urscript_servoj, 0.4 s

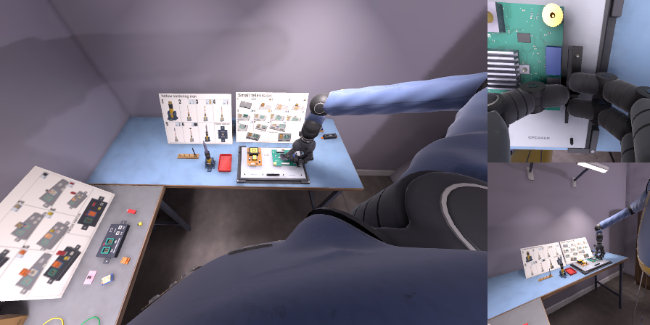R joints 90 77 -117 119 -67 -14 -117, 518 -524 823, 1 -2 -100, -40 -92 2, 0, tips 0 -11 157, 15 9 159, -15 9 159. Torso joints 766. Base. Head -22 54. Camera 121 -36 1572, 54 -22 -81, -37 -93 0
servoj([1.5758, 1.3512, -2.0351, 2.0843, -1.1713, -0.2493, -2.0408])
rq_move(255)
set_thumb([0.000, -0.011, 0.157])
set_index([0.015, 0.009, 0.159])
set_middle([-0.015, 0.009, 0.159])
set_torso([0.766])
set_base([0.000, 0.000, 0.0000])
set_head([-0.3844, 0.9437])

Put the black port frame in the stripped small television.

servoj([1.5623, 1.3457, -2.0393, 2.0718, -1.1545, -0.2525, -2.0498])
rq_move(254)
set_thumb([0.000, 0.004, 0.148])
set_index([0.015, -0.005, 0.152])
set_middle([-0.015, -0.005, 0.152])
set_base([0.000, 0.000, -0.0001])
